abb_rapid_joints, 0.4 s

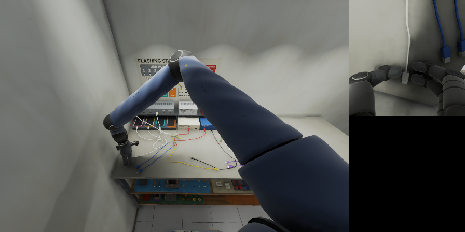R joints 100 -8 -125 96 -53 6 7, 617 226 2, 0 0 -100, -99 -10 0, 22, tips 0 -23 158, 15 21 160, -15 22 160. Torso joints 755. Base. Camera 142 -14 760, 75 -12 -65, -15 -99 0
MoveAbsJ [99.6,-8.3,-124.7,95.8,-53.3,5.8,7.2], vmax, fine, tool0;
g_MoveTo 21.6;
Set_thumb [0.0,-22.6,158.3];
Set_index [15.2,21.3,159.9];
Set_middle [-15.2,21.6,159.6];
Set_torso [754.9];
Set_base [0.0,0.0,0.0];

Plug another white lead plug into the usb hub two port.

MoveAbsJ [99.5,-8.4,-124.6,95.5,-53.4,5.9,7.2], vmax, fine, tool0;
g_MoveTo 12.4;
Set_thumb [0.0,-17.6,158.3];
Set_index [15.2,16.3,160.0];
Set_middle [-15.2,17.6,159.6];
Set_base [0.1,0.0,0.0];
